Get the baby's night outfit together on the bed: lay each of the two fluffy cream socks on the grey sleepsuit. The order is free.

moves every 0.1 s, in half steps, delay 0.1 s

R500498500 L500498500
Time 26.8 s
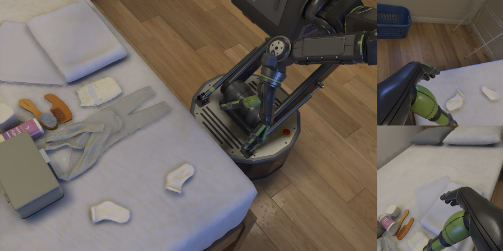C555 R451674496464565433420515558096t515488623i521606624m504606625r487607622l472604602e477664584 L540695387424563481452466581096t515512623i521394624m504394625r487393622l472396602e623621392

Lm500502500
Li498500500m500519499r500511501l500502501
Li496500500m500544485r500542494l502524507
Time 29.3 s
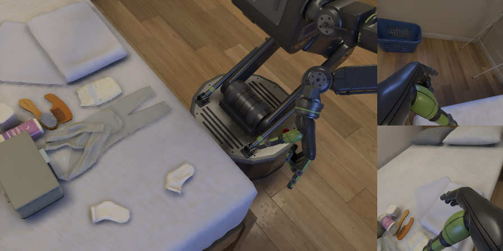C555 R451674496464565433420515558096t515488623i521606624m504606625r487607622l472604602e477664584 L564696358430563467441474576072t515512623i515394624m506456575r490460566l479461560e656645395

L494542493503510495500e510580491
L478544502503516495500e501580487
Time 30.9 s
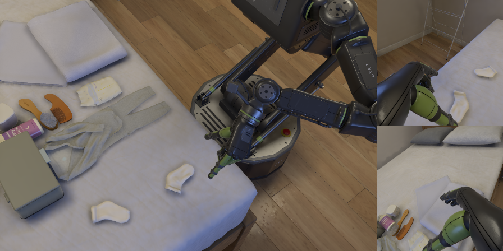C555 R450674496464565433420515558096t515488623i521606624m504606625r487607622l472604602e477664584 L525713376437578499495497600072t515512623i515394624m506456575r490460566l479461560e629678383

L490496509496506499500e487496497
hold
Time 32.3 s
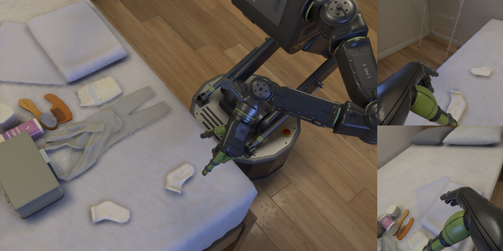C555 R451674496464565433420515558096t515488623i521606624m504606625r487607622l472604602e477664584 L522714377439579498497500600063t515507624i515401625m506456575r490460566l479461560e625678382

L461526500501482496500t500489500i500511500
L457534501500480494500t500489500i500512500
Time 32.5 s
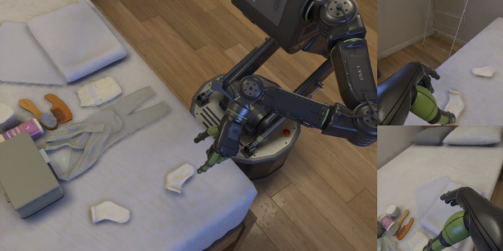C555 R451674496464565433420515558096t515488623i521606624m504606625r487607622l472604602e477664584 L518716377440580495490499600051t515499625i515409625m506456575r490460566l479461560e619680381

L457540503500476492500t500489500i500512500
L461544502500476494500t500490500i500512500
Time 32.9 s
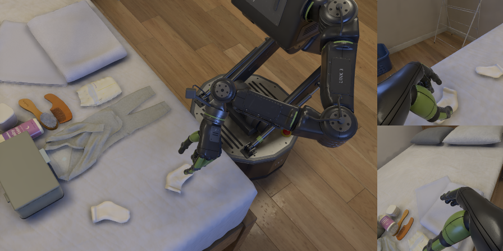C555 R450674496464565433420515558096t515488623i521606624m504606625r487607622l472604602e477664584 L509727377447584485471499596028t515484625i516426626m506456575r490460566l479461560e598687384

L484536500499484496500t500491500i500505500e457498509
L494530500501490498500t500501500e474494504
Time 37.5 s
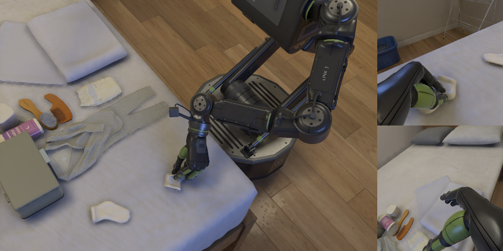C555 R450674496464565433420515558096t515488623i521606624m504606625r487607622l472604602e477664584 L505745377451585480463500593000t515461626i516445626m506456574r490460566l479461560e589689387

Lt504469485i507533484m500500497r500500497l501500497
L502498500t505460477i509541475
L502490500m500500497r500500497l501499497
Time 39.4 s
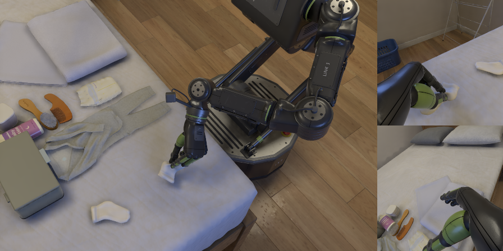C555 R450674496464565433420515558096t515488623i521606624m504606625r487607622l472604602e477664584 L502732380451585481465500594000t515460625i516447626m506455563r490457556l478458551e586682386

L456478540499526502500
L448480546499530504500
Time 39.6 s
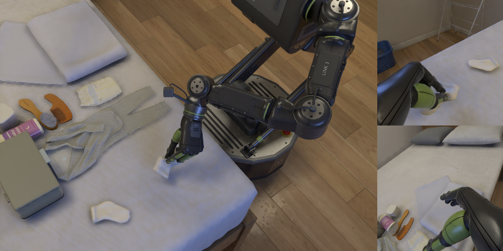C555 R450674496464565433420515558096t515488623i521606624m504606625r487607622l472604602e477664584 L498730384449585485472500596000t515460625i516446626m506455563r490457556l478458551e585681386

L441484552501532504500t505461478
L437486553501534504500
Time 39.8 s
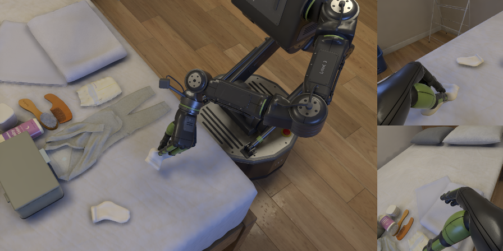C555 R450674496464565433420515558096t515488623i521606624m504606625r487607622l472604602e477664584 L490728390446584493486500599000t515460625i516446626m506455563r490457556l478458551e580680388

L438490555501534504500
L438494555501534504500
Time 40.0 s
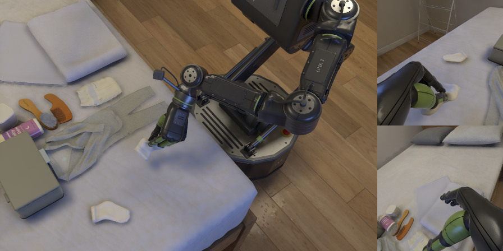C555 R450674496464565433420515558096t515488623i521606624m504606625r487607622l472604602e477664584 L485727395445583498495499600000t515460625i516447626m506455563r490457556l478458551e579680389

L437498553499534504500
L437504553499534504500
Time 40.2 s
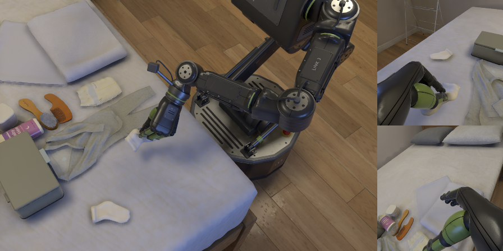C555 R450674496464565433420515558096t515488623i521606624m504606625r487607622l472604602e477664584 L478726402444583505508499600000t515460625i516447626m506455563r490457556l478458551e575680391

L437508553501534504500
L439516553501534504500
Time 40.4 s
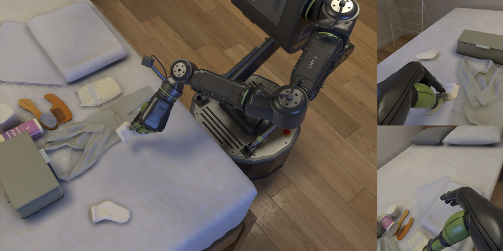C555 R450674496464565433420515558096t515488623i521606624m504606625r487607622l472604602e477664584 L469727409444582514524500597000t516460625i516447626m506455563r490457556l478458551e569680394

L442526550501534504500
L451534543501526504500
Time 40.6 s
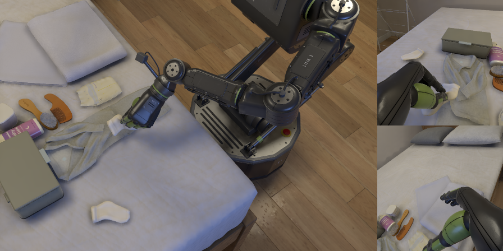C555 R450674496464565433420515558096t515488623i521606624m504606625r487607622l472604602e477664584 L464729414445582519533500594000t516460625i516447626m506455563r490457556l478458551e567681396

L462540536501516504500
L473542525
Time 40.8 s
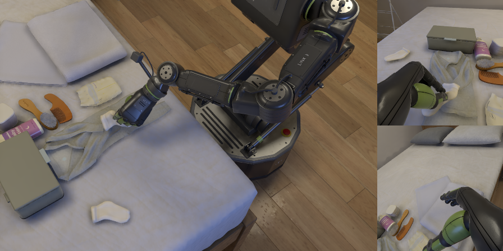C555 R450674496464565433420515558096t515488623i521606624m504606625r487607622l472604602e477664584 L458732419447581525543500590000t516460625i516447626m506455563r490457556l478458551e564683399

L485540514500502502500
L493530506
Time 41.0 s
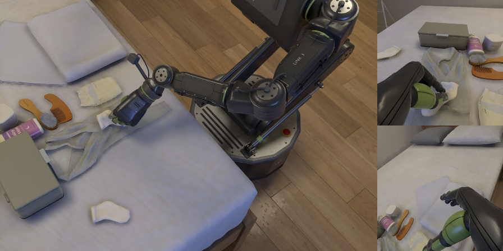C555 R450674496464565433420515558096t515488623i521606624m504606625r487607622l472604602e477664584 L454737422447580527546500589000t516460625i516447626m506455563r490457556l478458551e561686402

L500522502
L502510500t503472486i506529485m500501502r500501502l500501501
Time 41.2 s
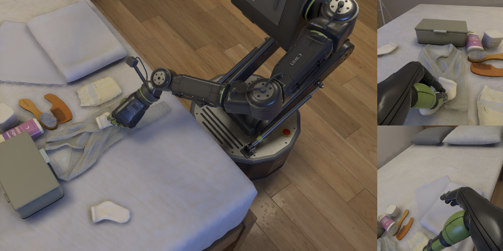C555 R450674496464565433420515558096t515488623i521606624m504606625r487607622l472604602e477664584 L453741423447580528546500589000t516460625i516447626m506455563r490457556l478458551e560688404

Lt500496496i501503498m500501506r500503504l501501504
Lt499516499i499483500m500501510r500502508l501502507
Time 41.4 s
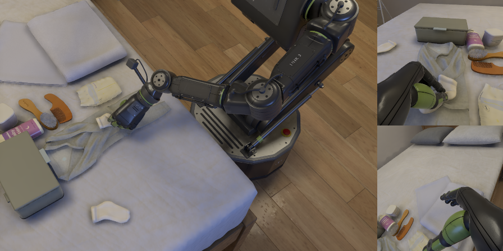C555 R450674496464565433420515558096t515488623i521606624m504606625r487607622l472604602e477664584 L453743423447580528546500589000t516460625i516447626m506455563r490457556l478458551e560688404

Lt499519500i498479500m500500509r500501505l500501504
Lt499520500i498480499
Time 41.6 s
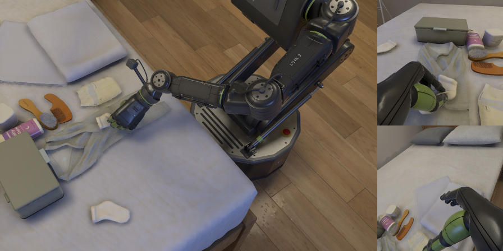C555 R450674496464565433420515558096t515488623i521606624m504606625r487607622l472604602e477664584 L453743423447580528546500589000t516462624i516444626m506456569r490460560l479460555e560689404

Lt500508500i500493499m500500502r500500502l500500502
hold
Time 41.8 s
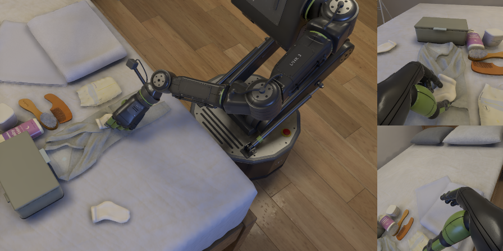C555 R450674496464565433420515558096t515488623i521606624m504606625r487607622l472604602e477664584 L453743423447580528546500589023t515479624i515427625m506456574r490460563l478460557e560689404

Li500502500r500500502
Lt500499500r500500502
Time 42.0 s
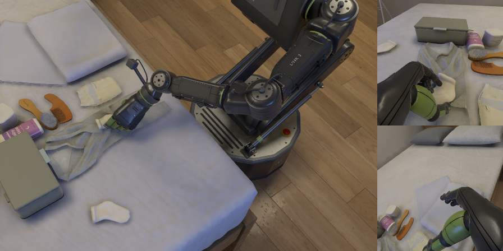C555 R450674496464565433420515558096t515488623i521606624m504606625r487607622l472604602e477664584 L453743423447580528546500589023t515479624i515427625m506456574r490460565l478460559e560689404

Lt500496500i500502500r500500501l501501501
Lt501491499i501507499m500500498r500500499l501500499
Lt501486497i501512497m500500497r500500497l501500497
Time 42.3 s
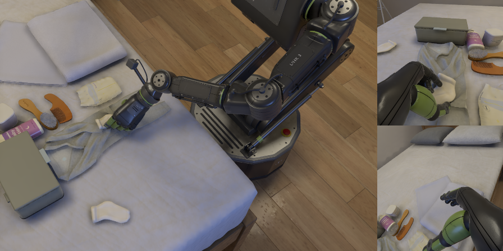C555 R450674496464565433420515558096t515488623i521606624m504606625r487607622l472604602e477664584 L453743423447580528546500589020t515477624i515428625m506456574r490460566l479461559e560689404

Lt501489498i501510498m500500497
Lt500496500i500503500m500500497r500500497l500500497
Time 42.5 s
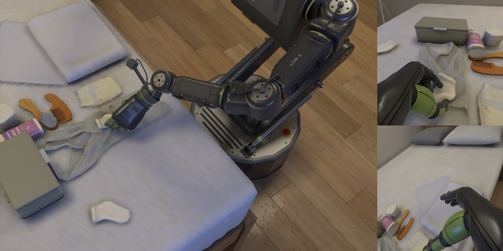C555 R450674496464565433420515558096t515488623i521606624m504606625r487607622l472604602e477664584 L453743423447580528546500589011t516471623i516434624m506456572r490460564l479460558e560689404

Lt499512502i499490502m500500502r500500502l500500502
Lt499510502i499492502m500501503r500500502l500501503
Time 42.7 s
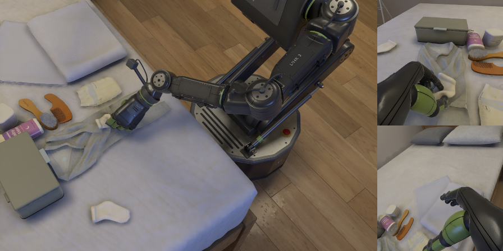C555 R450674496464565433420515558096t515488623i521606624m504606625r487607622l472604602e477664584 L453743423447580528546500589003t516466622i516438623m506456570r490460563l479460556e560689404

L502488500t499512501i499490501
L503476497m500500502r500500502l500500502
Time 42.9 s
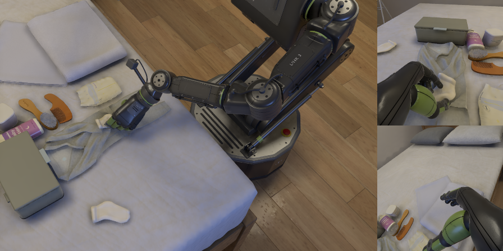C555 R450674496464565433420515558096t515488623i521606624m504606625r487607622l472604602e477664584 L453743423447580528546500589016t515474624i516431625m506457572r490460564l479461558e560689404

L502460485500498500500
L505450470500496500500t500499500i500500501m500499501
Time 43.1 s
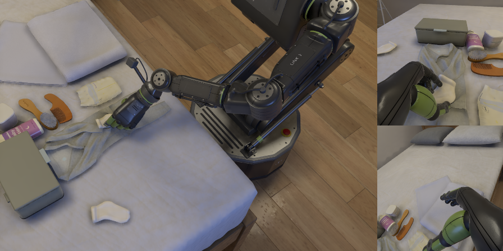C555 R450674496464565433420515558096t515488623i521606624m504606625r487607622l472604602e477664584 L453740423447580527546500589022t515479624i515427625m506457573r490460565l479461559e560687404

L508450449500492500500t500494500i500504500
L509454428500488502500t500495500i500505500
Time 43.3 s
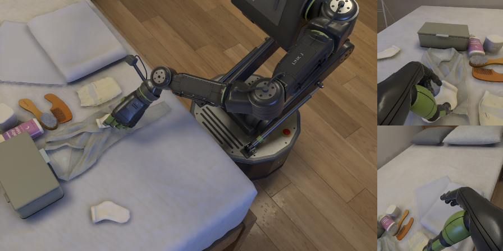C555 R450674496464565433420515558096t515488623i521606624m504606625r487607622l472604602e477664584 L454734418446580526544500590023t515479624i515426626m506457574r490460566l479461560e562683401

L511462413501486504500t500496500i500506499
L512472408501484504500t500497499i500505499l500500499
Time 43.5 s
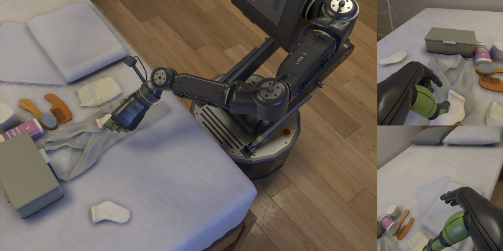C555 R450674496464565433420515558096t515488623i521606624m504606625r487607622l472604602e477664584 L454731412445580524540500591018t515476624i515429625m506456574r490460566l479461560e563682399

L511482406500484502500t501485496i502516496m500500497r500500498l500500498
L511488404500484502500t501495499i501505499m500500499r500500499l500500499
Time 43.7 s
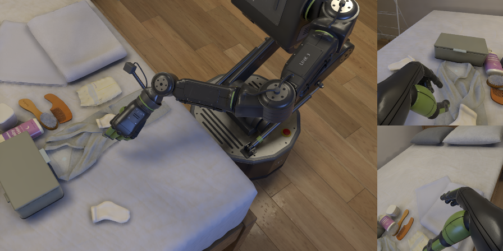C555 R450674496464565433420515558096t515488623i521606624m504606625r487607622l472604602e477664584 L455728402443579521535500594015t515474624i515432625m506456574r490460566l479461560e566680397

L511494404500484502500t502486496i502513496m500500498r500500498l500500498
L511500404500484502500t500502501i499498501m500500501r500500501l500500501
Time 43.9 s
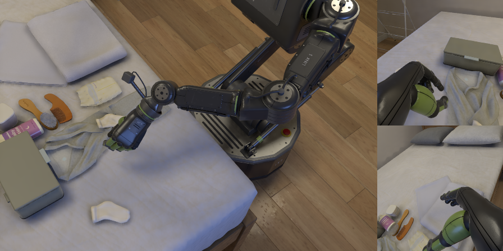C555 R450674496464565433420515558096t515488623i521606624m504606625r487607622l472604602e477664584 L456726392441579518530500596002t516466622i517441623m506456572r490460565l478461558e567679395

L511504406499484504500t500493499i500507499m500500498r500499498l501500499
L511510406499484504500t498511503i498489503m500500502r500500502l501500502
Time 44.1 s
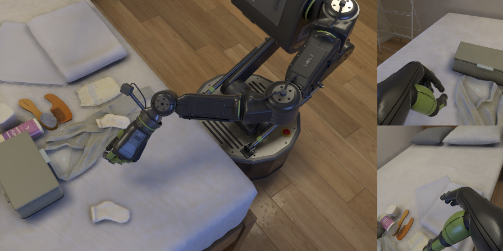C555 R450674496464565433420515558096t515488623i521606624m504606625r487607622l472604602e477664584 L457727381440578515524500597000t517462621i517444622m506456572r490460565l478461558e568679395

L512518408500484502500
L512522410500484502500r500500502
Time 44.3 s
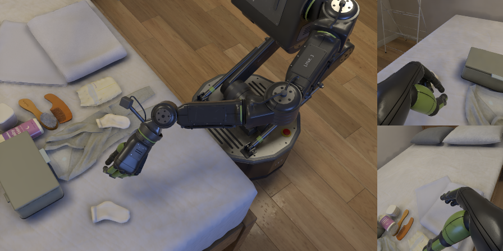C555 R450674496464565433420515558096t515488623i521606624m504606625r487607622l472604602e477664584 L458728370438577511518500598000t516463622i516443623m507457572r490460564l479461558e568680395

L511528421499488502500t500504501
L509532436499492502500
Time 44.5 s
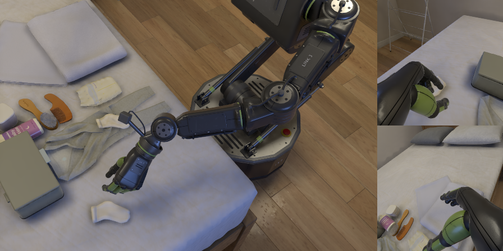C555 R450674496464565433420515558096t515488623i521606624m504606625r487607622l472604602e477664584 L459731360437577508512500599011t515472624i515434625m507456574r490460566l479461560e566681396

L506532459500494502500
L503528479
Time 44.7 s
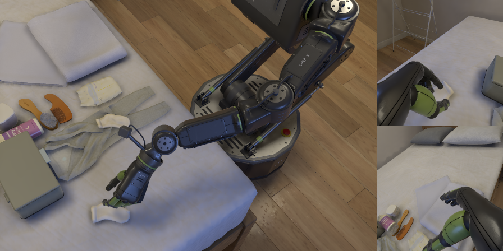C555 R450674496464565433420515558096t515488623i521606624m504606625r487607622l472604602e477664584 L459734353436577506509500600013t515473624i515434625m507456574r490460566l479461560e564683399

L502520491
L501508498
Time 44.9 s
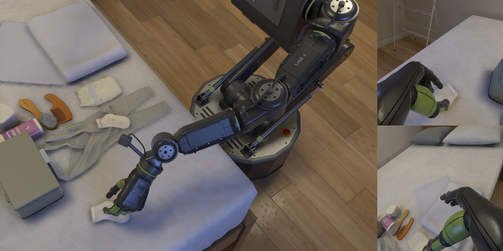C555 R450674496464565433420515558096t515488623i521606624m504606625r487607622l472604602e477664584 L459738350436576505508500600013t515473624i515434625m507456574r490460566l479461560e561684401

hold
hold
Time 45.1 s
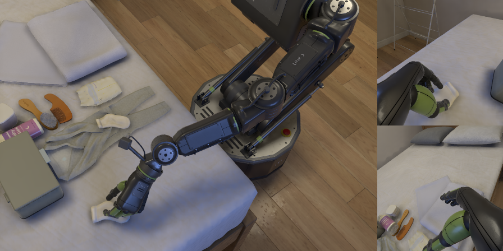C555 R450674496464565433420515558096t515488623i521606624m504606625r487607622l472604602e477664584 L459739350436576505508500600013t515473624i515434625m507456574r490460566l479461560e560685403

L502498500
L504502499
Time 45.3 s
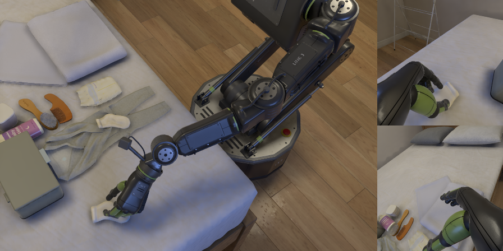C555 R450674496464565433420515558096t515488623i521606624m504606625r487607622l472604602e477664584 L459739350436576505508500600013t515473624i515434625m507456574r490460566l479461560e560685403

L504508501
L504510499
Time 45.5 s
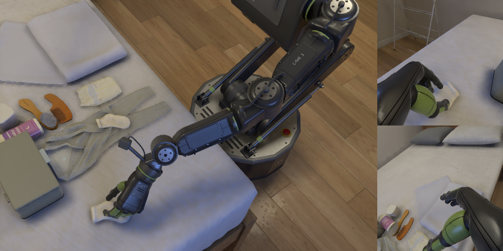C555 R450674496464565433420515558096t515488623i521606624m504606625r487607622l472604602e477664584 L459740350436576505508500600013t515473624i515434625m507456574r490460566l479461560e560685403

L504508499
L504508501
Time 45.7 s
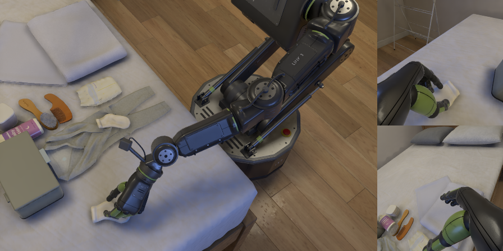C555 R450674496464565433420515558096t515488623i521606624m504606625r487607622l472604602e477664584 L460741349436576505508500600013t515473624i515434625m507456574r490460566l479461560e560686404

L504510501
L502510501
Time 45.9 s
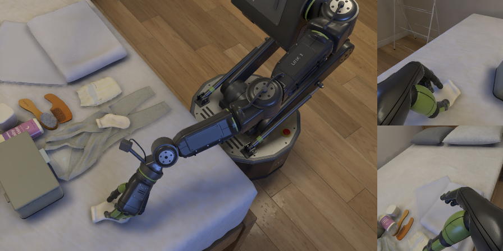C555 R450674496464565433420515558096t515488623i521606624m504606625r487607622l472604602e477664584 L460742349436576505508500600013t515473624i515434625m507456574r490460566l479461560e559687404

L502508501
L502508501
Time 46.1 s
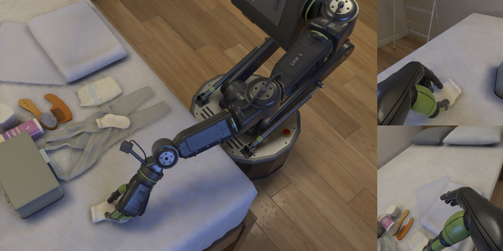C555 R450674496464565433420515558096t515488623i521606624m504606625r487607622l472604602e477664584 L460744349436576505508500600013t515473624i515434625m507456574r490460566l479461560e559687405

L502508500
L502508500
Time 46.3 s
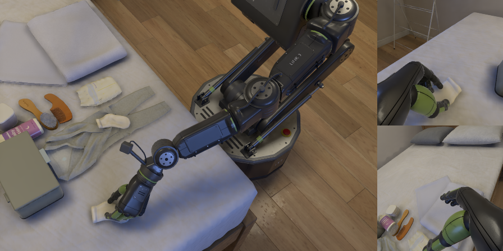C555 R450674496464565433420515558096t515488623i521606624m504606625r487607622l472604602e477664584 L460745350436576505508500600013t515473624i515434625m507456574r490460566l479461560e558688406

L502510500
L502496501i500499501
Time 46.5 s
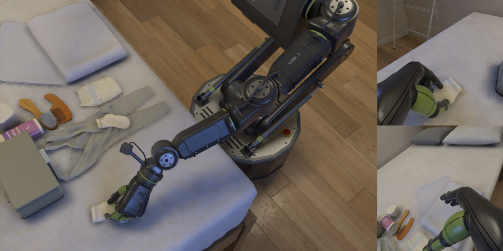C555 R450674496464565433420515558096t515488623i521606624m504606625r487607622l472604602e477664584 L460746349436576505508500600013t515473624i515434625m507456574r490460566l479461560e556688408

hold
hold
